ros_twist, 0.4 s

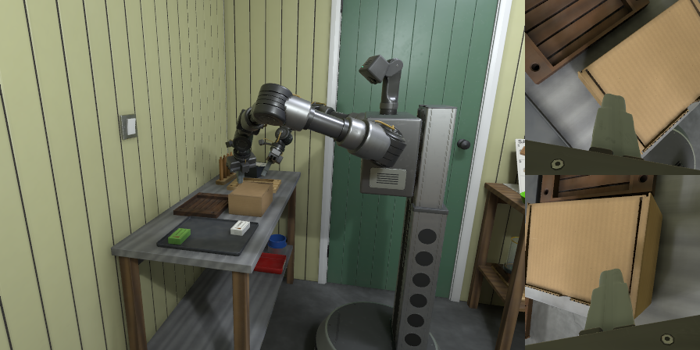R 570 -98 136, 35 48 -81, 36 -86 -35, 0. L 612 113 159, 23 -40 -89, -73 -67 11, 0. Base. Camera 148 1344 522, 28 -93 -25, -96 -28 0

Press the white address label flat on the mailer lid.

right_twist: {linear: {x: 0.009, y: -0.098, z: -0.008}, angular: {x: 0.31, y: 0.09, z: -0.61}}
right_gripper: {position: 0.016}
left_twist: {linear: {x: 0.004, y: 0.000, z: 0.000}, angular: {x: 0.01, y: 0.01, z: -0.01}}
left_gripper: {position: 0.000}
cmd_vel: {linear: {x: 0.000, y: 0.000}, angular: {z: 0.000}}
